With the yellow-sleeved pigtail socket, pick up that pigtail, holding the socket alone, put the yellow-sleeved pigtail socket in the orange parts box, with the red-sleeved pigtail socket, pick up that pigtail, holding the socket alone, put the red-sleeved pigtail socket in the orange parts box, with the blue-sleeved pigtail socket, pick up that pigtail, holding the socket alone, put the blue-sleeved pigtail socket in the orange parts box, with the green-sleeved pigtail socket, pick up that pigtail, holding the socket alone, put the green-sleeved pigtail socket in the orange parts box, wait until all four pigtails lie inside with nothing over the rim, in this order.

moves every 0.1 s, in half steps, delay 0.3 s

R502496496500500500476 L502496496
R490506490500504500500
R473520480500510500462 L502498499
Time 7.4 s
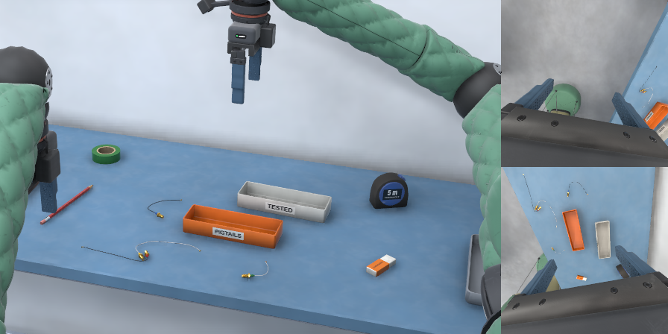C526 R507633598500600500525500597110e620633607 L432647496500600500525500597110e443644382

R453538467500516500500
R436554458500522500472
R427564452500528500500 L502496496
R427566452501532502486e445470496 L502496496
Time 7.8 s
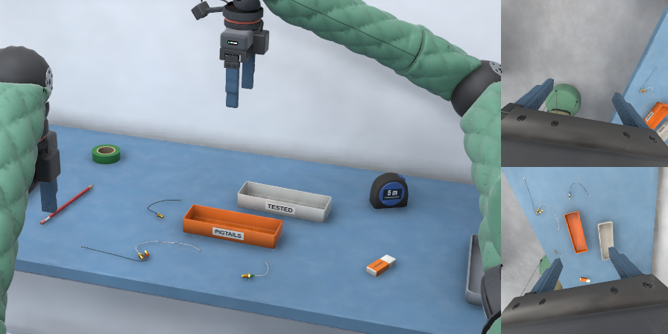C526 R503636596500600500530500595076e618632607 L432647496500600500525500597110e443644382

R430566452501534502500e444468494
R430568452500536503486e438472494
R431572454498538501500e432476493
R433572457500538500485e428478491
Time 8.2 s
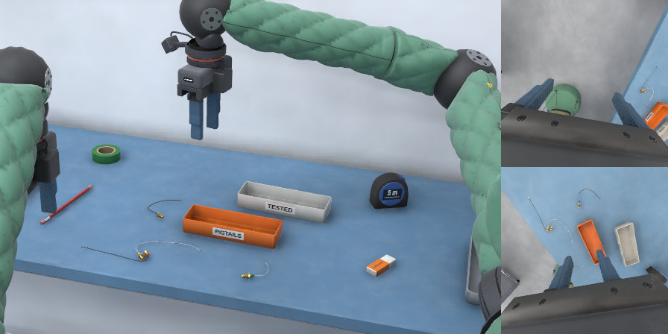C526 R487651586501600500550499587044e609627606 L432647496500600500525500597110e443644382

R433576457501538502500e426484490
R436582458500536503500e426492490
R448578464500534503500e434508494
R463568473501530502500e442524498
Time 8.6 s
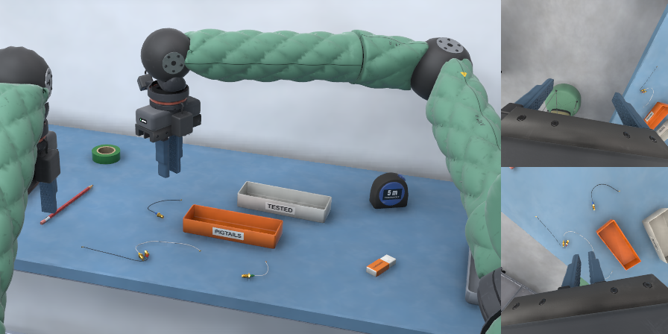C526 R472667576501600500572499569015e597621604 L432647496500600500525500597110e443644382

R473556480501524502500
R485538486498518501500
R494518492498512501500
L503496498
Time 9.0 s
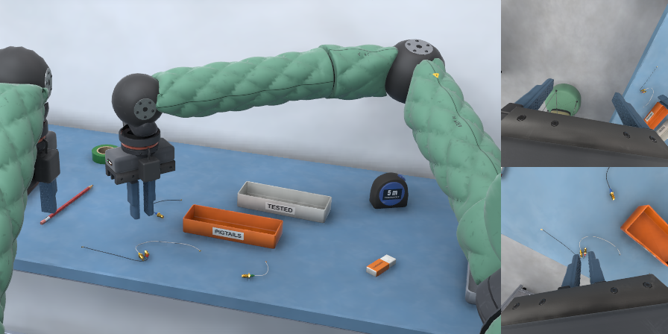C526 R462684570501600500586499550015e585622603 L432647496500600500525500597110e443644382

hold
R502496499
hold
hold
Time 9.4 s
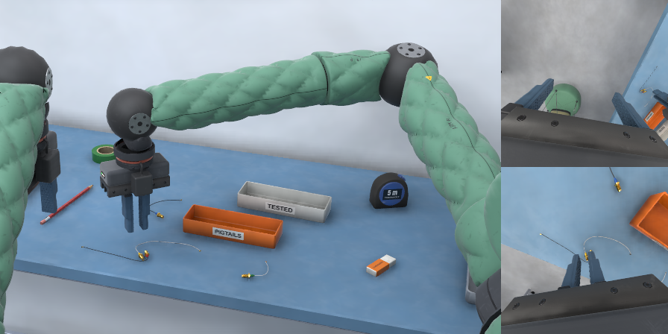C526 R460688569500600500590500544015e582623603 L432647496500600500525500597110e443644382

hold
R504494495
R504492495
hold
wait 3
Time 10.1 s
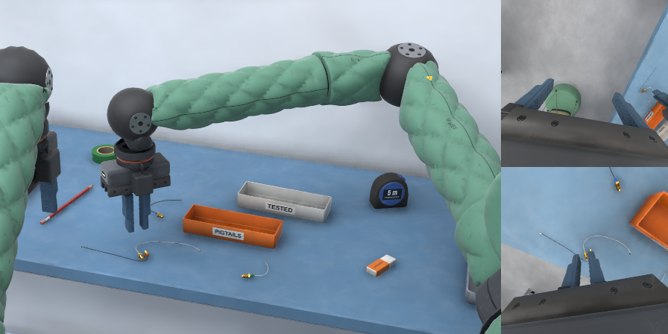C526 R460688568500600500590500544015e582623603 L432647496500600500525500597110e443644382

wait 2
R502496499
hold
R500506500
R501526504
R499542506
R500546503
R502536499e484510499
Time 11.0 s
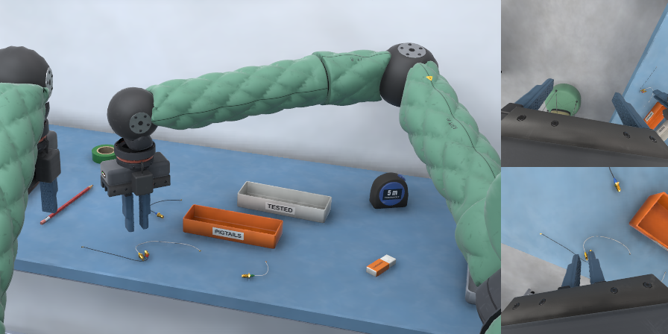C526 R460688569500600500590500544015e582624603 L432647496500600500525500597110e443644382

R502522496e486504498
R504508492 L502496496
R506502488
R508498484
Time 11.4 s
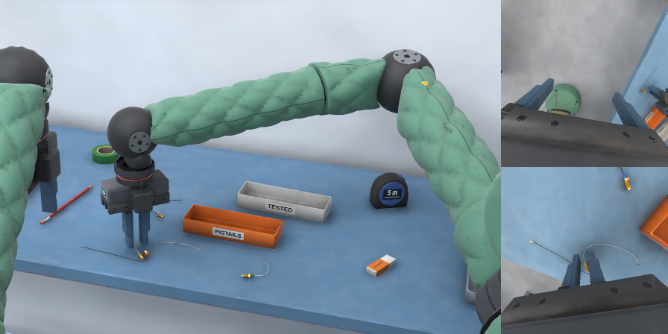C526 R460698570501600500590500544015e581627604 L432647496500600500525500597110e443644382

R507496482
R509496481
R509496481
R509496481
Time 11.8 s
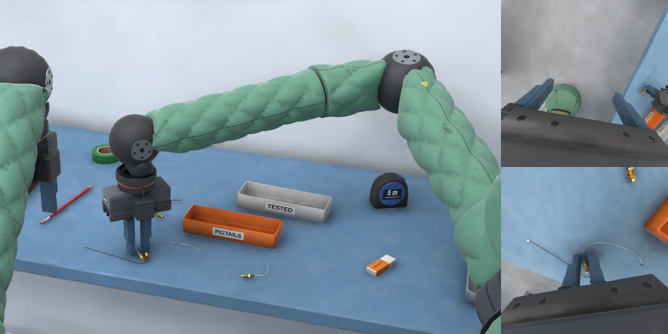C526 R461700568500600500590500544015e581627604 L432647496500600500525500597110e443644382

R506496485
R504496489
hold
hold
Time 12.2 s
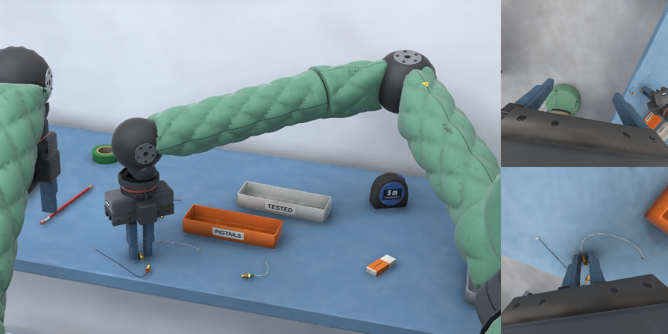C526 R462700565500600500590500544015e582627604 L432647496500600500525500597110e443644382

R500496500
R500496503
hold
hold
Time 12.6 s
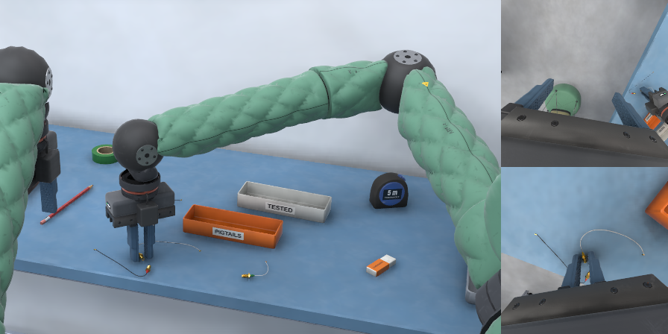C526 R463700563500600500590500544015e582627604 L432647496500600500525500597110e443644382

hold
R502496496501500502491
hold
R502496499
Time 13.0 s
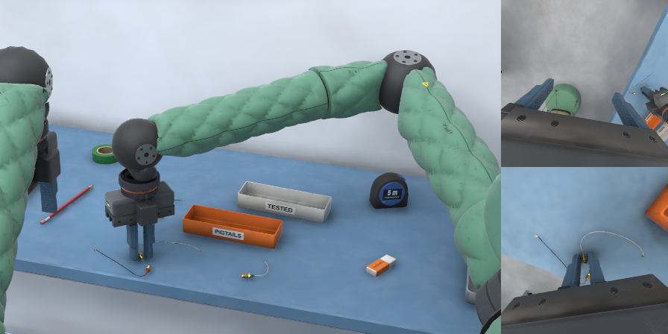C526 R462700564500600500590500544015e582627604 L432647496500600500525500597110e443644382

hold
hold
R500496497500500500497
hold
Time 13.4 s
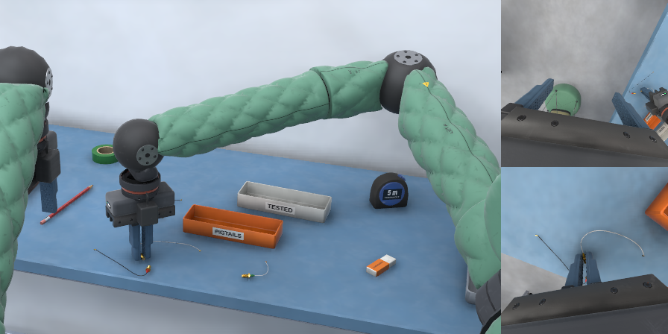C526 R463700564500600500590500544008e582627604 L432647496500600500525500597110e443644382

hold
R503474498
R503448498500502500500e491482494
R504422499499506498500e495474494
R510406503498510497500e501476494
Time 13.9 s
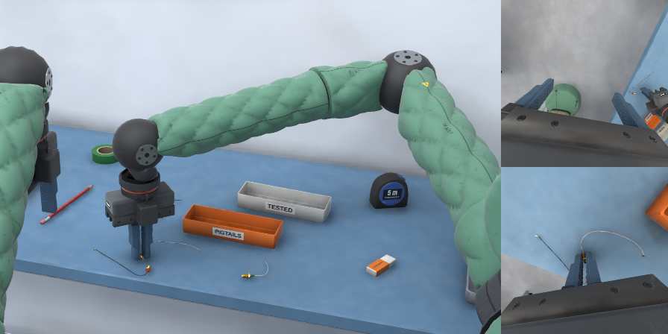C526 R462700564500600500590500544008e582627604 L432647496500600500525500597110e443644382

R520404510493518498500e510484497
R531406519490528497500e523490501
R547424530489532496500
R561436539489534496500
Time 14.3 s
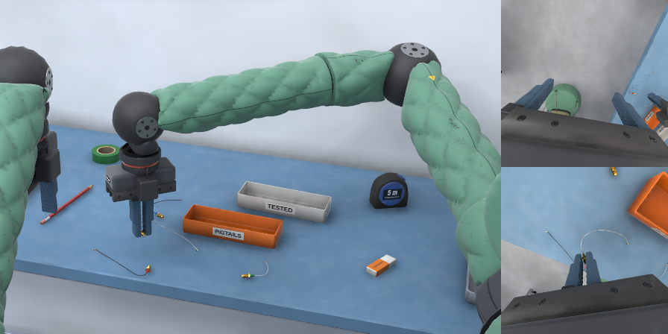C526 R463685564501600499592500540008e584623603 L432647496500600500525500597110e443644382

R570456548489534498500
R575470551489532498500
R577482553489532498500
R573490551487532500500
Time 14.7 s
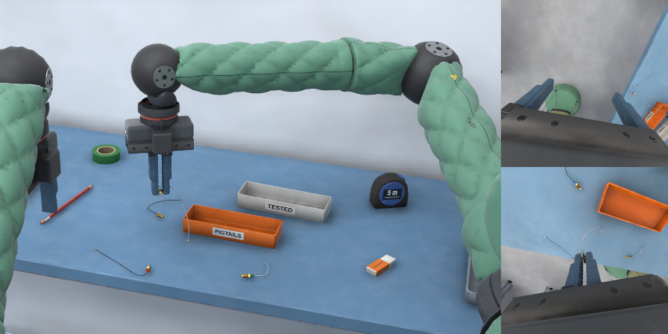C526 R473669571502600491598500519008e595624605 L432647496500600500525500597110e443644382

R565498544487532500500
R555502537488534501500
R537504523491532502500
R521506512491528502500
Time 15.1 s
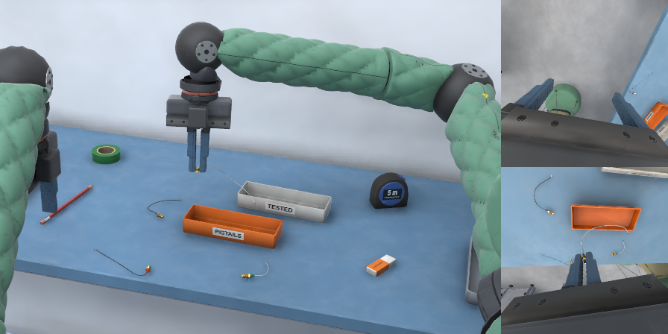C526 R488665583499598482600500494008e612636608 L432647496500600500525500597110e443644382

R511504504493518500500
hold
hold
hold
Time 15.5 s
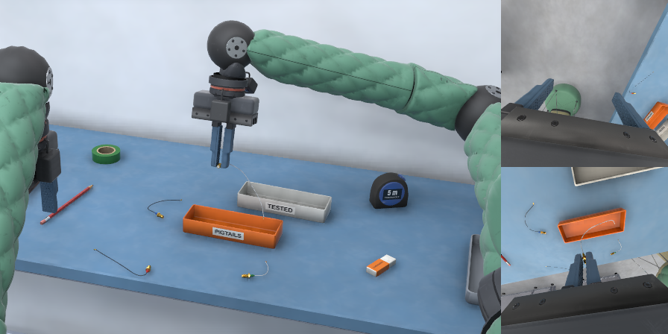C526 R497666589492596475596500471008e623645608 L432647496500600500525500597110e443644382

hold
hold
hold
R499496496
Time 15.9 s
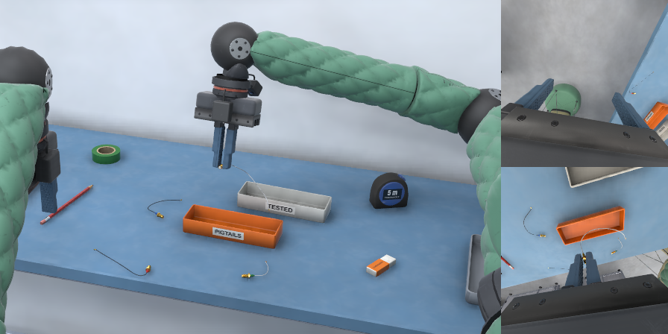C526 R497667589492596473595499468008e624646608 L432647496500600500525500597110e443644382

hold
hold
hold
hold
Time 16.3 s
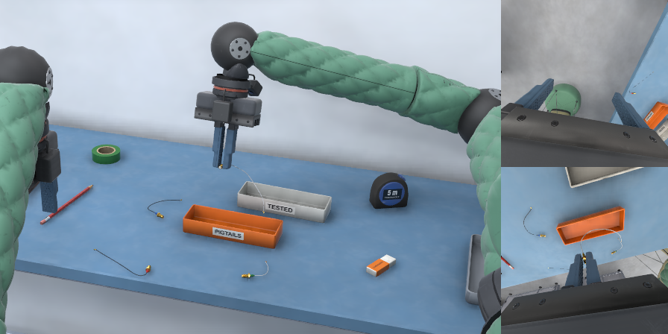C526 R497667589492596473595499468008e624646608 L432647496500600500525500597110e443644382

hold
hold
hold
hold
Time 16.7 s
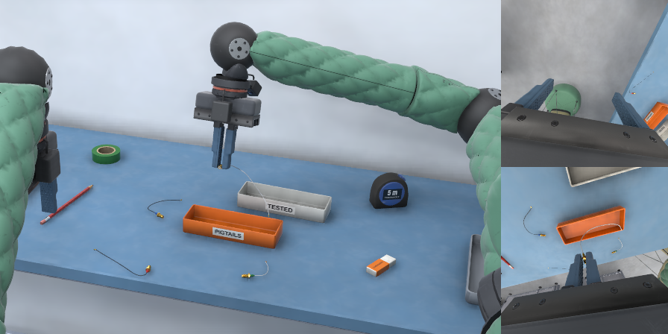C526 R497667589492596473595499468008e624646608 L432647496500600500525500597110e443644382

hold
hold
hold
hold
